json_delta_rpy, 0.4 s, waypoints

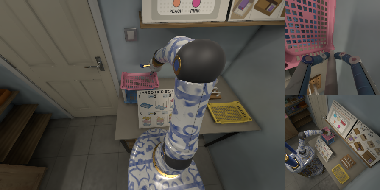R 614 -33 282, 60 -4 -80, 69 -49 54, 15, tips 0 -17 147, 12 7 146, -14 7 147. Base. Camera 13 140 787, 59 -9 -80, -15 -99 0

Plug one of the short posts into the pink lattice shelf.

{"arm": {"position": {"x": 9.0, "y": 61.5, "z": 9.7}, "rotation": {"roll": -11.3, "pitch": 1.9, "yaw": 21.2}, "grip": 0.00, "thumb": {"thumb_x": 0.0, "thumb_y": 11.1, "thumb_z": -5.0}, "index": {"index_x": -9.8, "index_y": -6.2, "index_z": -5.1}, "middle": {"middle_x": 10.7, "middle_y": -9.2, "middle_z": -6.5}}, "base": {"forward": 0.0, "left": -0.2, "turn_left": 0.0}}
